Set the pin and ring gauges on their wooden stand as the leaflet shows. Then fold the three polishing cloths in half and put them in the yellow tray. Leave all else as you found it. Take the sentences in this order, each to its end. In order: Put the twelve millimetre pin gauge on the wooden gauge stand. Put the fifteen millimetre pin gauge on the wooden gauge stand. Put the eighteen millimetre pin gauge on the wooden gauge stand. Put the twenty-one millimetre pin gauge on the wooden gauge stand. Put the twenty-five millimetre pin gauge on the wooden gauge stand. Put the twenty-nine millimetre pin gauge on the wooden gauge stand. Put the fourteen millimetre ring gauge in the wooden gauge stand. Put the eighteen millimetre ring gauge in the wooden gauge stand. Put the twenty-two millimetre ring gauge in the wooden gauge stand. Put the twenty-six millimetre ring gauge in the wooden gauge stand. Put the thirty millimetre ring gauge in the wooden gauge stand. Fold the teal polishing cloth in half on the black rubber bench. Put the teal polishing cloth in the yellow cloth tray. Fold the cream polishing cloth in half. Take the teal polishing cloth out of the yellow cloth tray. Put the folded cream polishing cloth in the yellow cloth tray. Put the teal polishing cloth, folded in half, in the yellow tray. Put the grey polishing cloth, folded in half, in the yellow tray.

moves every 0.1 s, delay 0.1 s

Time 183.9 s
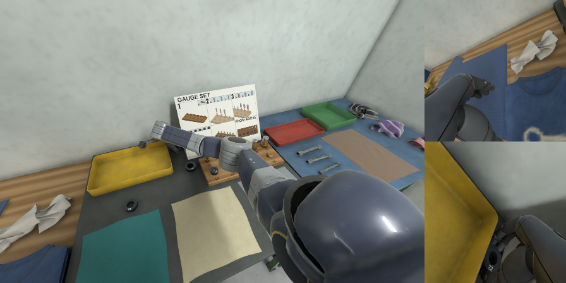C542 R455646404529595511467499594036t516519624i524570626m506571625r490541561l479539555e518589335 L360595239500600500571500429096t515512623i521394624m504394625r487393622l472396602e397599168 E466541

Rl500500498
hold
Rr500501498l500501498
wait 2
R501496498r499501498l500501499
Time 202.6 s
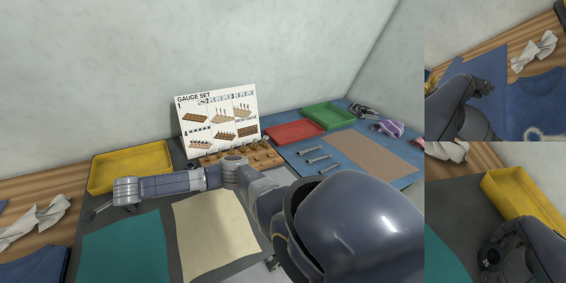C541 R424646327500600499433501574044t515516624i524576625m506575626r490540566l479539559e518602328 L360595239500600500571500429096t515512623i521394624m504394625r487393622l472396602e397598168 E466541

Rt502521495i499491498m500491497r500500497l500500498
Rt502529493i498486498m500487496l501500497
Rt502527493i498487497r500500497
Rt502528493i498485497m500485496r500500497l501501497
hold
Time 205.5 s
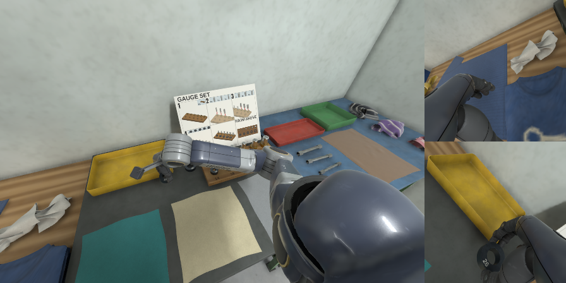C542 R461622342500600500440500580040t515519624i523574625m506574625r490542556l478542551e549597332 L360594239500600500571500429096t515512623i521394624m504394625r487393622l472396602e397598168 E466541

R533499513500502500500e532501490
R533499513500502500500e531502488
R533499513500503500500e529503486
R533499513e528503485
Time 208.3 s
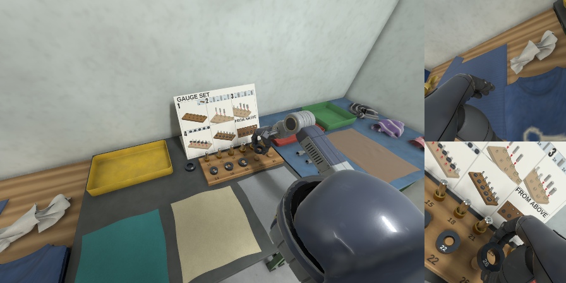C542 R555627379500600500459500591040t515519624i523574625m506574625r490542556l478542551e597600289 L360594239500600500571500429096t515512623i521394624m504394625r487393622l472396602e396598168 E466541

R500508499
hold
hold
hold
hold
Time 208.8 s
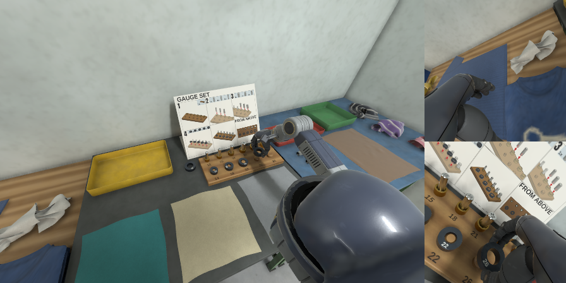C541 R555630379500600500459500591040t515519624i523574625m506574625r490542556l478542551e596602288 L360594239500600500571500429096t515512623i521394624m504394625r487393622l472396602e396598169 E466541

hold
R499499499
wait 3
R500502499
R500505499
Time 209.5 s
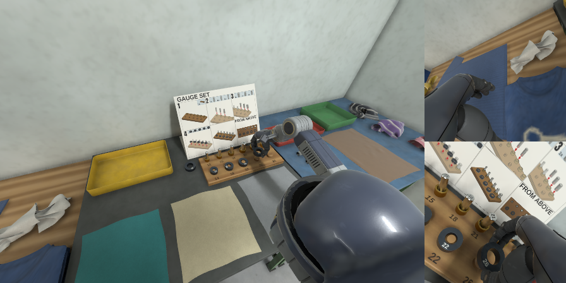C541 R554630379500600500459500591040t515519624i523574625m506574625r490542556l478542551e596602288 L360594239500600500571500429096t515512623i521394624m504394625r487393622l472396602e396598169 E466541

R500509499
R501510499
R501509499
R500507499
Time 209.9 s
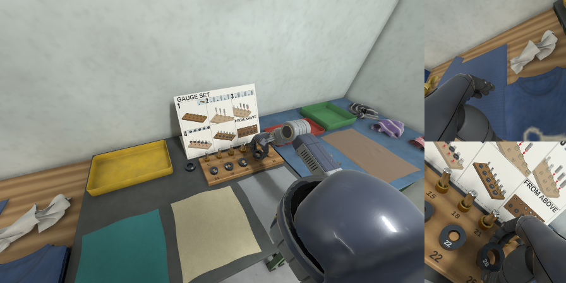C542 R554634379500600500459500591040t515519624i523574625m506574625r490542556l478542551e595604287 L360594239500600500571500429096t515512623i521394624m504394625r487393622l472396602e396598168 E466541

R500503499
R501500499
hold
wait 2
R501500499
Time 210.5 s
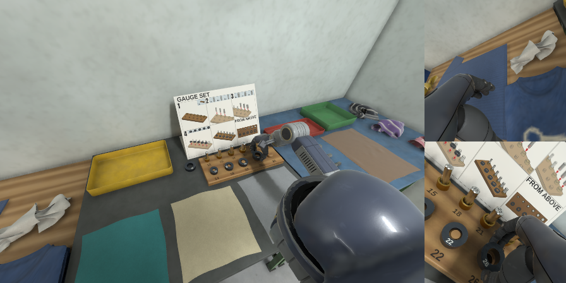C541 R554636379500600500459500591040t515519624i523574625m506574625r490542556l478542551e595605286 L360594239500600500571500429096t515512623i521394624m504394625r487393622l472396602e396598169 E466541

R501501499
R501502499
R500503499
R500503499
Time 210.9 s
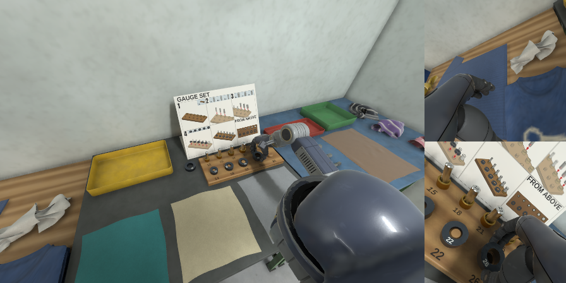C541 R554637379500600500459500591040t515519624i523574625m506574625r490542556l478542551e594606286 L360594239500600500571500429096t515512623i521394624m504394625r487393622l472396602e396598169 E466541

R500504499e501499500
R500504499
R501503499
R501503499
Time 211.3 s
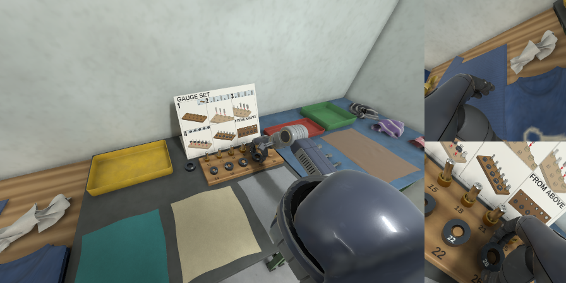C541 R554639379500600500459500591040t515519624i523574625m506574625r490542556l478542551e594606286 L360594239500600500571500429096t515512623i521394624m504394625r487393622l472396602e396598169 E466541

R500503499
R500502499
R500501500
R500501499
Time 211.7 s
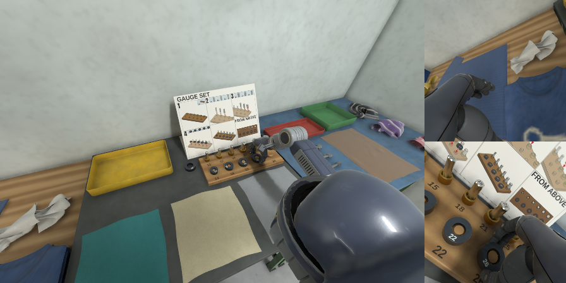C541 R554641379500600500459500591040t515519624i523574625m506574625r490542556l478542551e594607285 L360594239500600500571500429096t515512623i521394624m504394625r487393622l472396602e396598169 E466541

R500501499
hold
R500502499
R501503499
R501503499
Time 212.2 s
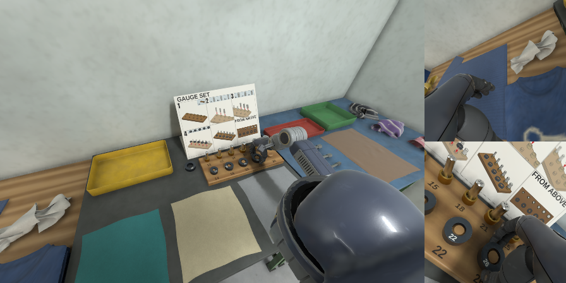C541 R554641379500600500459500591040t515519624i523574625m506574625r490542556l478542551e594607285 L360594239500600500571500429096t515512623i521394624m504394625r487393622l472396602e396598169 E466541

R501499499
hold
hold
hold
hold
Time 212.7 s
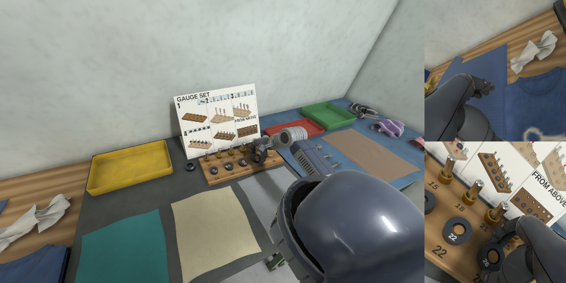C541 R554641379500600500459500591040t515519624i523574625m506574625r490542556l478542551e594607285 L360594239500600500571500429096t515512623i521394624m504394625r487393622l472396602e396598169 E466541

hold
Rt501527492i499487497m499487496r500501500
R500500499t500513497i500494499m500494498
Rt500499500i499500500m501500500r500499500
Rt500498500i500502500m501501500r500499500
Rt500497500i500503500m500503500
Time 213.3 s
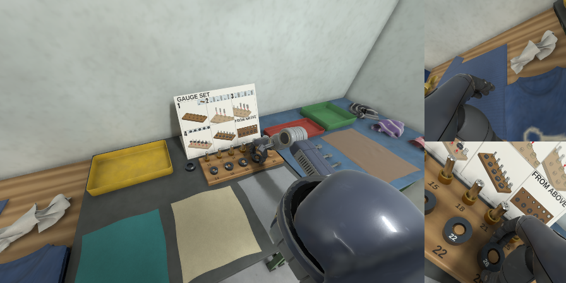C541 R554641379500600500459500591042t515518624i524575625m506575625r490543556l478542551e594607285 L360594239500600500571500429096t515512623i521394624m504394625r487393622l472396602e396598169 E466541

Rt500497500i500504500m500504500
Rt500493500i500506500m500507500r500499502l500499502
Rt500495500m500505500r500499504l501498505
Rt500497500l500499504
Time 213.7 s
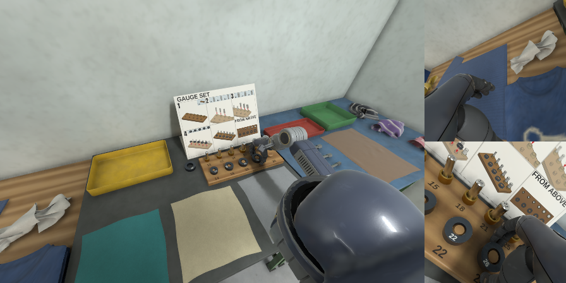C541 R554641379500600500459500591051t515514624i524579625m507579625r490542557l478541551e594607285 L360594239500600500571500429096t515512623i521394624m504394625r487393622l472396602e396598169 E466541

Rr500499506l501499506
Rt500501500
R501496499r500500504l501499504
R501489499r500500502
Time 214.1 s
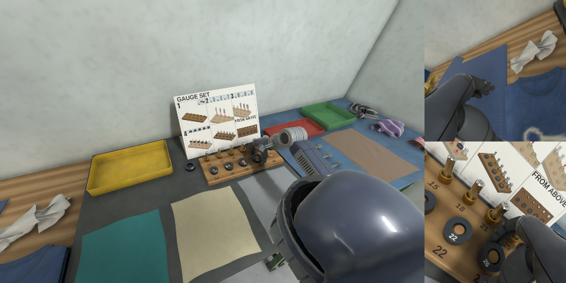C541 R554641379500600500459500591057t515511624i524582625m506582625r490540563l479539558e594607285 L360594239500600500571500429096t515512623i521394624m504394625r487393622l472396602e396598169 E466541

R500480500r500500502
R500472500
R500469499
R501468499e508483509
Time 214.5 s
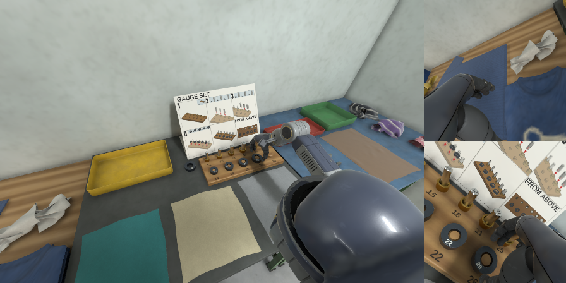C541 R554633379500600501459500591056t515511624i524582625m506582625r490540566l479539560e595604287 L360594239500600500571500429096t515512623i521394624m504394625r487393622l472396602e396598169 E466541

R501476499e506485507
R500489499
hold
hold
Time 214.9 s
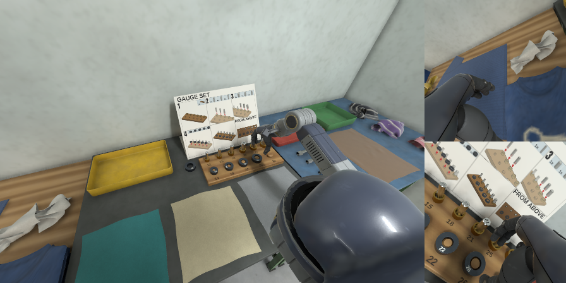C541 R554624379500600500459500591056t515511624i524582625m506582625r490540566l479539560e598599290 L360594239500600500571500429096t515512623i521394624m504394625r487393622l472396602e396598169 E466541

hold
hold
R501500499
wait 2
Rt500499500m500501500
R495499498500499500500t500495500i500505500m500505500
R487498495500498500500
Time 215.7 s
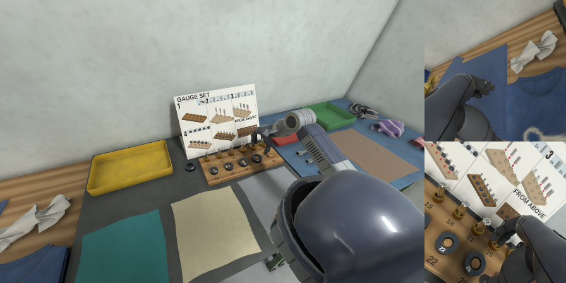C541 R554624379500600500459500591057t515511624i524582625m507583625r490540566l479539560e598599290 L360594239500600500571500429096t515512623i521394624m504394625r487393622l472396602e396598169 E466541

R479498493500497500500
R474497491500496500500
R470497490500495500500
R468497490500495500500e496498512
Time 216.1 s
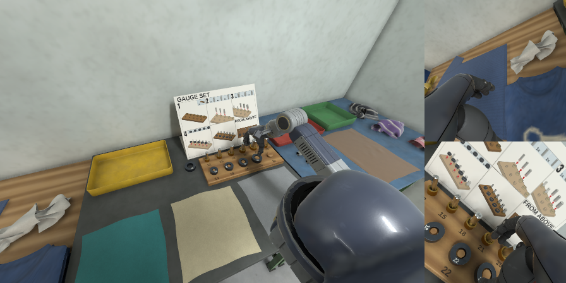C541 R544623376500600500454500589065t514507624i524587625m507587625r490540566l479539560e596599292 L360594239500600500571500429096t515512623i521394624m504394625r487393622l472396602e396598169 E466541

R467497490500494500500e496497513
R467496489500494500500e494498514
R467496489500495500500e493498515
R467496490500495500500
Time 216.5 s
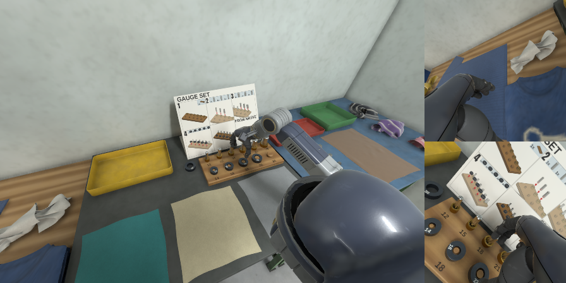C541 R529622372500600500447500585065t514507624i524587625m507587625r490540566l479539560e594599297 L360594239500600500571500429096t515512623i521394624m504394625r487393622l472396602e396598169 E466541

R467496490500494501500
R467497490500495501500
R467497491500495500500
R467498492500494500500e486495521
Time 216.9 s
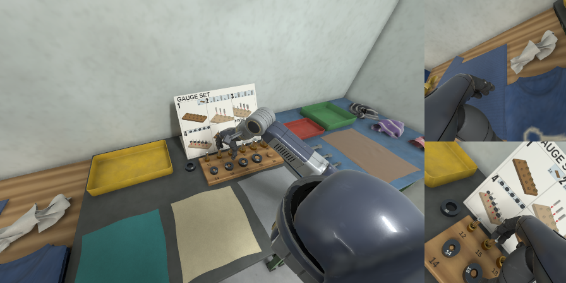C541 R514620368500600500440500580065t514507624i524587625m507587625r490540566l479539560e590598305 L360594239500600500571500429096t515512623i521394624m504394625r487393622l472396602e396598169 E466541

R467499496500494500500e486494521
R467500500500494500500e483495522
R467500503500494500500e480494523
R467501506500494501500
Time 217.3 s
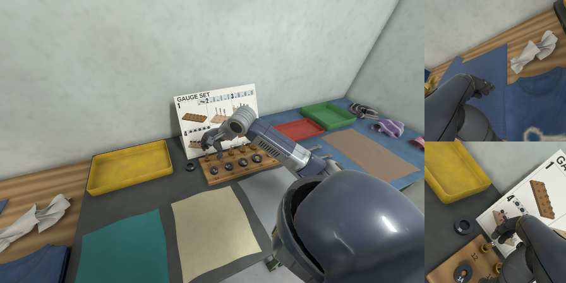C541 R500620368501600500433501574065t514507624i524587625m507587625r490540566l479539560e584596314 L360594239500600500571500429096t515512623i521394624m504394625r487393622l472396602e396598169 E466541

R466501506500494501500
R467502506500494500500
R469503506501493500500
R472506505501494501500
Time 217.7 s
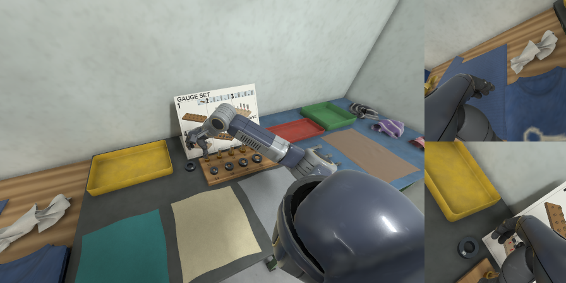C542 R485621371501600499426501568065t514507624i524587625m507587625r490540566l479539560e574594324 L360594239500600500571500429096t515512623i521394624m504394625r487393622l472396602e396598168 E466541

R480513503500496501500
R487521502e491507501
R494526501e496510497
R499527500e499513493
